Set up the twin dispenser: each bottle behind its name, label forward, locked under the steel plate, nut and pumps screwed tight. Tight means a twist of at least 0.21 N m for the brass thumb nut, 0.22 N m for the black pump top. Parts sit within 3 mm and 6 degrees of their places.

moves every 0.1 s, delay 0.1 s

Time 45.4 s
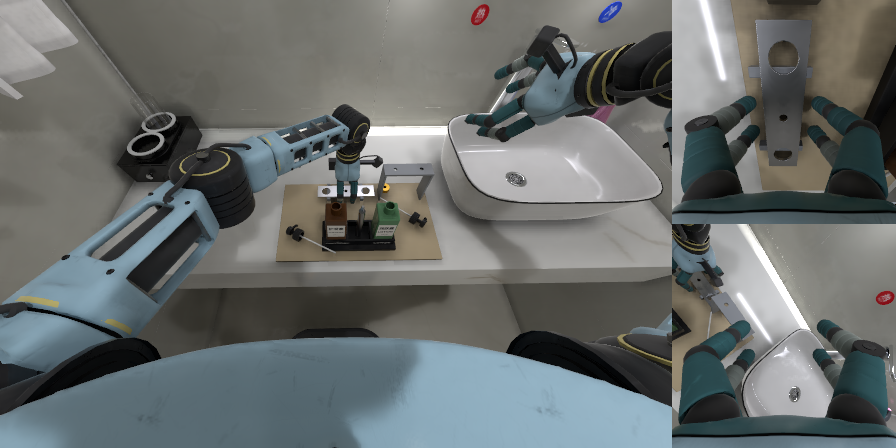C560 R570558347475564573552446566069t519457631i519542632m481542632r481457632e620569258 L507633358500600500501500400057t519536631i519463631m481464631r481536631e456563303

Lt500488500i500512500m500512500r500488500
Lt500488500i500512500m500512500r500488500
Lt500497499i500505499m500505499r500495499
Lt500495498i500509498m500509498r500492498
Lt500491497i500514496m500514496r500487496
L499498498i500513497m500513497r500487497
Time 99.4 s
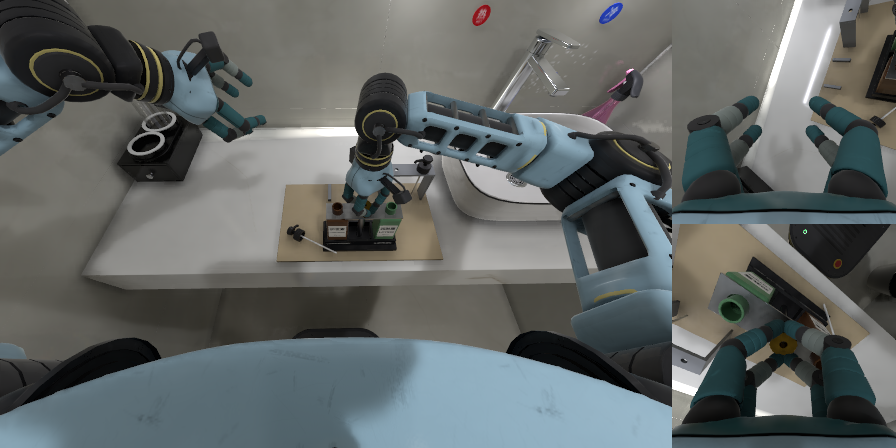C560 R515600321500600500405500468000t520494630i519507630m481502630r481497630e588556300 L460559345544564563532554422051t519534631i519466631m481466631r481534631e378546266

R501500497500544500500
R501500497
hold
hold
hold
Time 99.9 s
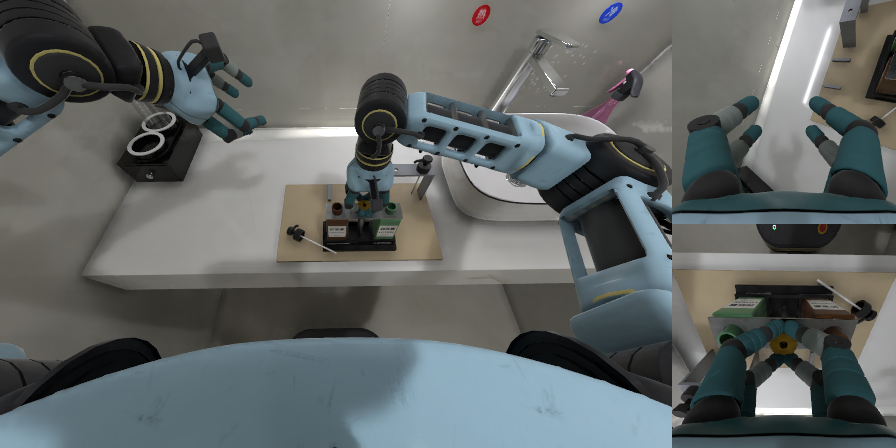C560 R515600321500600500400500497000t520494630i519507630m481503630r481497630e588557300 L460558345544564563532554422051t519534631i519466631m481466631r481534631e378546266

Rt499507496i500488494m500488493r500510494
Rt499499499i500498498m500500498r500499499
Rt499488501i500510500m500514500r500487501
Rt499486501i500514501m500518501r500483501
Rt499486501i500515501m500518501r500482501
Rt500494500i500509501m500512500r500486501
Ri500503500m500504500r500495500
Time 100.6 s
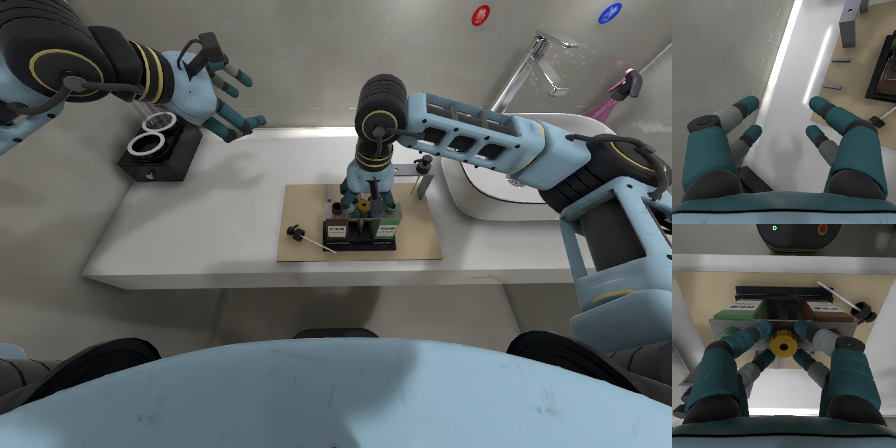C560 R515600321500600500400500497027t519478631i519521631m481521631r481478631e588557301 L460558346544564563532554422051t519534631i519466631m481466631r481534631e378546267

Rr500501500
R501496500500488500500i500499500m500498500
R501489499500466500500
R501487499500446500500m500499500
R501491499500435500500
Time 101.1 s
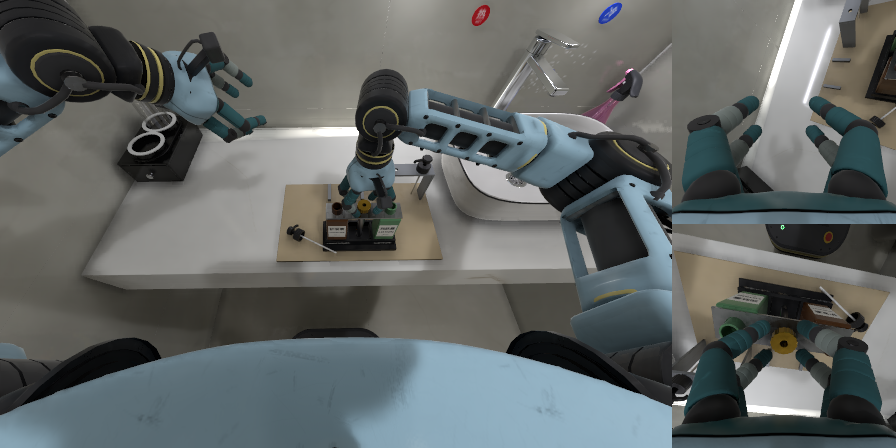C560 R515598321500600500407500464027t519478631i519521631m481521631r481479631e588555301 L460558346544564563532554422051t519534631i519466631m481466631r481534631e378546267

R500496499500432500500
R500498499500432500500
R501499499500432500500
R501500499500432500500
R501500499500432500500
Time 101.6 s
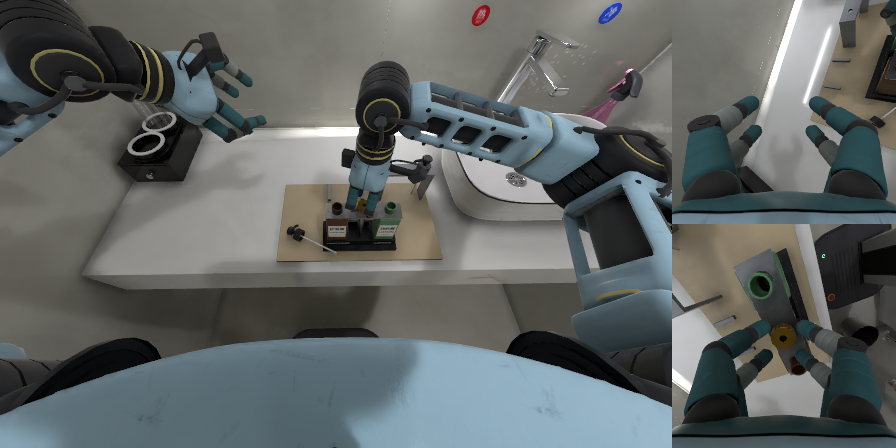C560 R515597321500600500484500401027t519478631i519521631m481521631r481479631e588554301 L460558346544564563532554422051t519534631i519466631m481466631r481534631e378546267

R501499499500432500500
R501499499500432500500
R501499499500432500500
R500500499500432500500
R500500499500432501500
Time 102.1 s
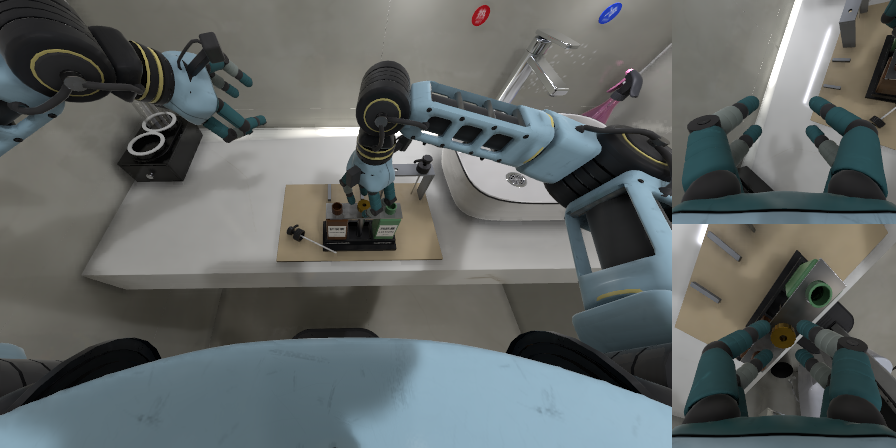C560 R515597321501600500584499446027t519478631i519521631m481521631r481479631e588554301 L460558346544564563532554422051t519534631i519466631m481466631r481534631e378546267

R500500499500432501500
R501499499500432501500
R501499499500432500500
R501499499501432500500
R501499499500432500500
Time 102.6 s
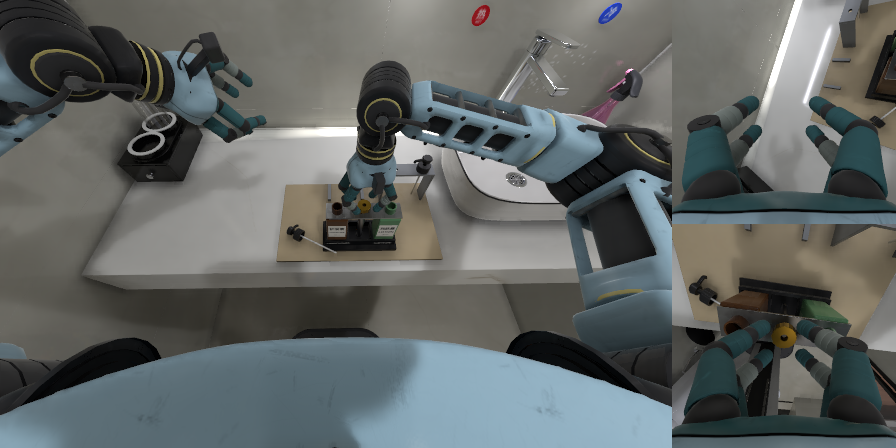C560 R515597321500600500593500536027t519478631i519521631m481521631r481479631e588554301 L460558346544564563532554422051t519534631i519466631m481466631r481534631e378546267

R501499499500432500500
R501500499500432500500
R500500499500432500500
R500499499500432500500
R500499499500432500500
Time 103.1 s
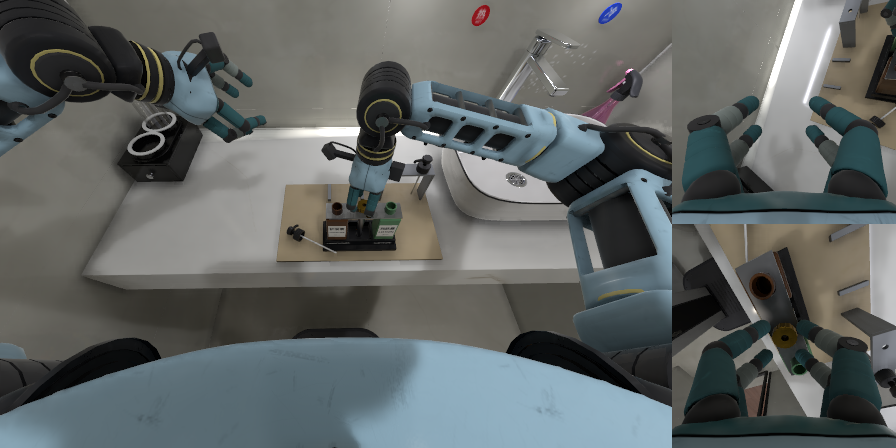C560 R515597321500600500516500599027t519478631i519521631m481521631r481479631e588553301 L460558346544564563532554422051t519534631i519466631m481466631r481534631e378546267

R501499499500432500500
R501500499500432500500
R501501499499432500500
R501505499499432500500
R501508499500444500500
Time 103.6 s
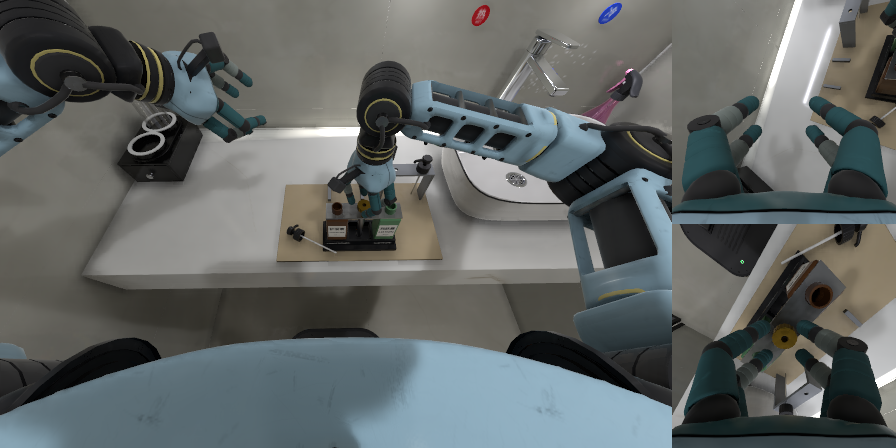C560 R515597321500600499422500563027t519478631i519521631m481521631r481479631e588553301 L460558346544564563532554422051t519534631i519466631m481466631r481534631e378546267

R501509499500466500500
R501507499t500504500i500495500m500495500r500504500
R500504499
Rt500504500i500495500m500495500r500504500
Rt500504500i500495500m500495500r500504500
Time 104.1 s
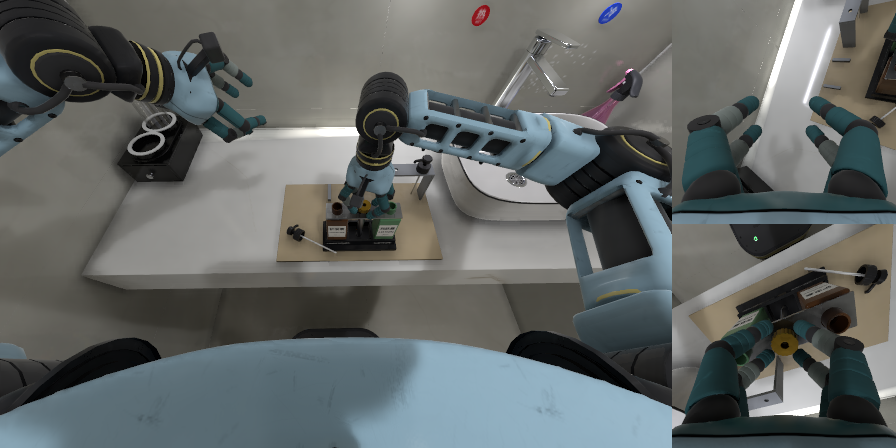C560 R515600321500600499407500537019t519482631i519517631m481517631r481482631e588554301 L460558346544564563532554422051t519534631i519466631m481466631r481534631e378546267

Rt500504500i500495500m500495500r500504500
Rt500504500i500495500m500495500r500504500
Rt500504500i500495500m500495500r500504500
Rt500504500i500495500m500501500r500504500
Rt500505500i500495500m500501500r500504500
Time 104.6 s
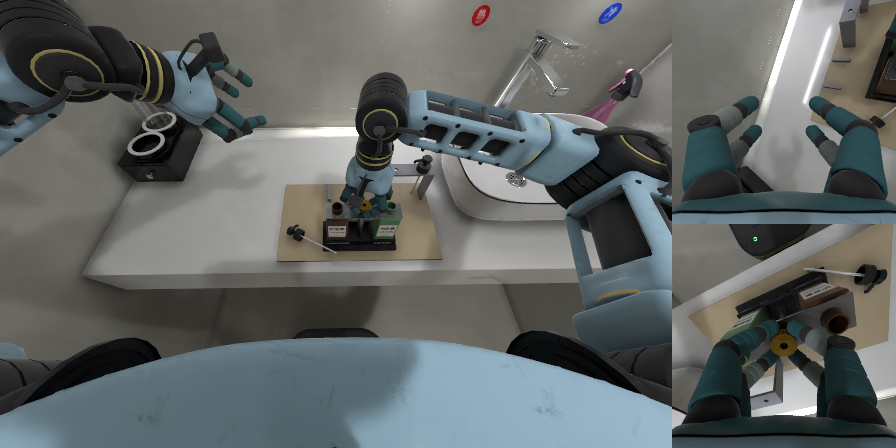C560 R515600321500600499407500537005t519489631i519510631m481512631r481488631e588554300 L460558346544564563532554422051t519534631i519466631m481466631r481534631e378546267

Rt500505500i500499500r500499500
Rt500505500i500501500r500499500
Rt500501499i500498499m500498499r500501499
Rt500503498i500491496m500492497r500508497
Rt500506496i500485493m500486494r500514494
Rt499509496i500483492m500483493r500517493
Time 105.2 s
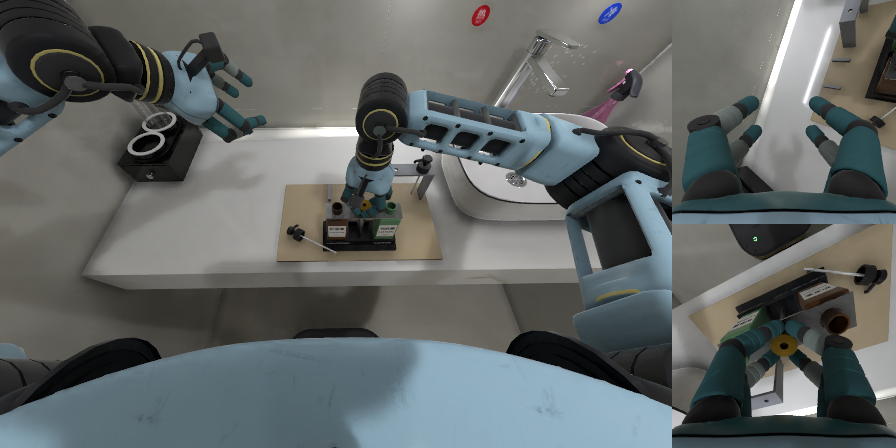C560 R515600321500600499407500537000t519494630i519507631m481512631r481489630e588554301 L460558346544564563532554422051t519534631i519466631m481466631r481534631e378546267

Rt499505498i500489495m500489496r500511496
R501499499500513500500m500490496
R501500499500535500500
R501500499500554500500
R501500499501564500500t500505498i500489495m500489495r500511495e500500500
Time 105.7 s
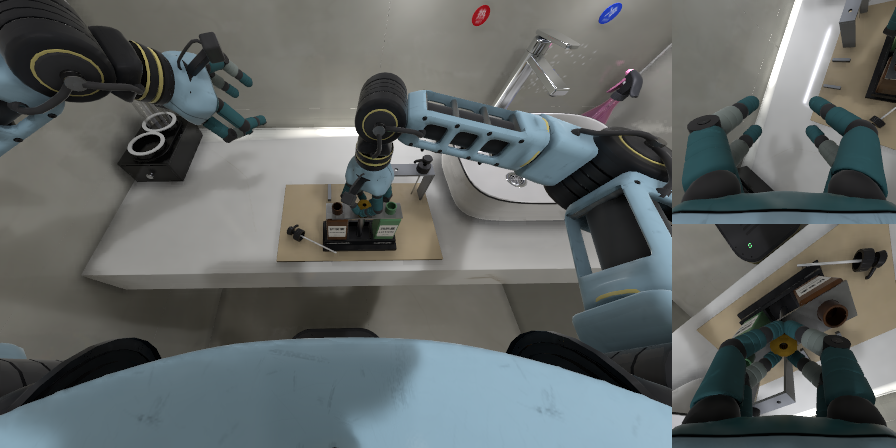C560 R515600321500600499432501573000t519494630i519506630m481511631r481490630e588555300 L460558346544564563532554422051t519534631i519466631m481466631r481534631e378546267

R502500499501567500500t500506497i500487494m500487494r500512494
R502500498500568500500t500507496i500486493m500486493r500514493
R501500498500569501500i500485493m500487494
R501500499500569500500t500508497
R501499499501568500500
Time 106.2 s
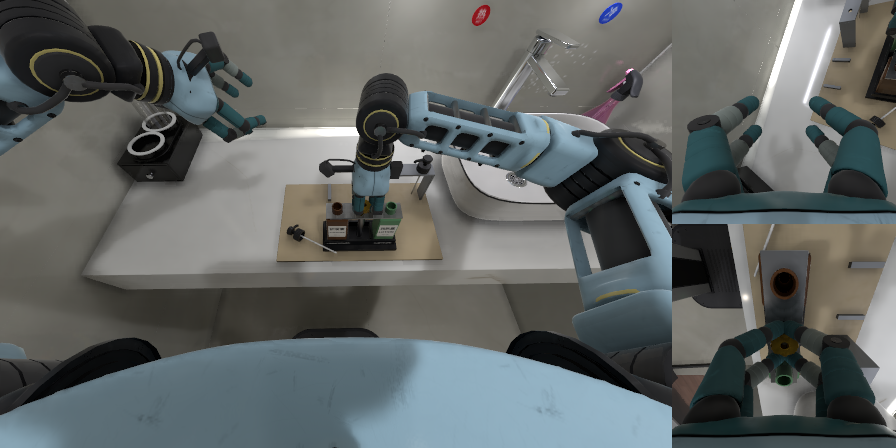C560 R515600321500600500530501596000t519494630i519505630m481507629r481494629e588555300 L460558346544564563532554422051t519534631i519466631m481466631r481534631e378546266

R501499498500568500500
R501500498500568500500
R501500498500568500500m500488494
R501500498500568500500r500512495
R501500498500568500500e498498501
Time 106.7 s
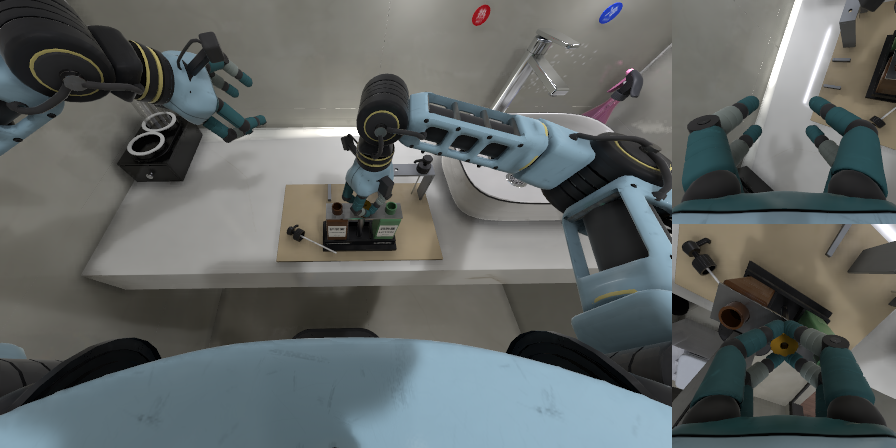C560 R515600321499600500595500532000t519494630i519505630m481507629r481494629e588557300 L460558345544564563532554422051t519534631i519466631m481466631r481534631e378546266

R501500498500568500500
R501500498500568500500
R501500498500568500500r500512494
R501500498500568500500t499509496
R501500498499569500500
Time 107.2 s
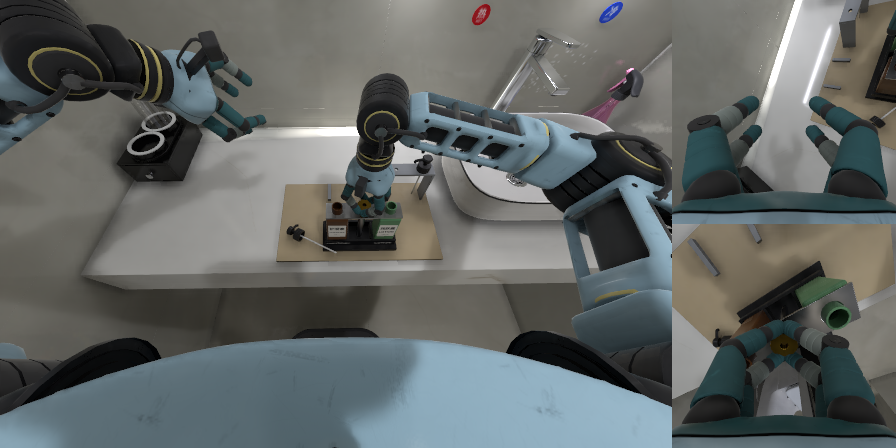C560 R515600321500600501568501427000t519494630i519505630m481507629r481494629e588556300 L460558345544564563532554422051t519534631i519466631m481466631r481534631e378546266

R500500498499569500500
R500500498500568500500
R500499498500568500500i500487493
R500499498500568500500
R500499499500568500500
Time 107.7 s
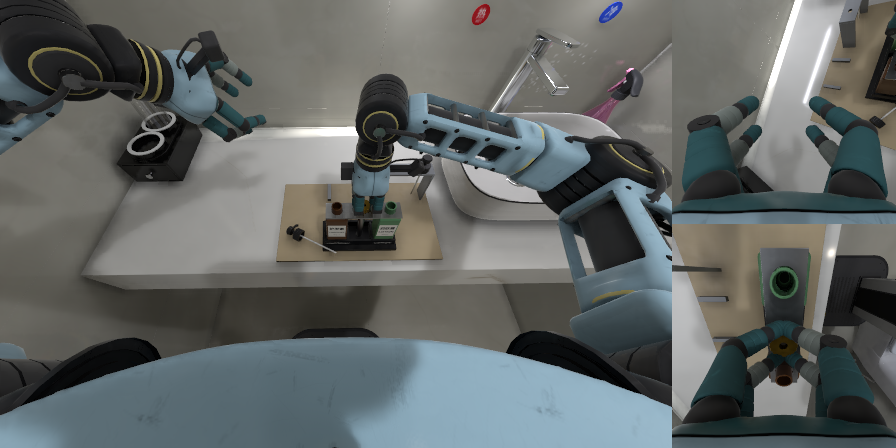C560 R515600321500600500481500402000t519496629i519502629m481507629r481494630e588558300 L460558346544564563532554422051t519534631i519466631m481466631r481534631e378546266

R500499499500568500500
R500499499500568500500
R500499499500568500500
R501499499500568500500
R501499499500556500500
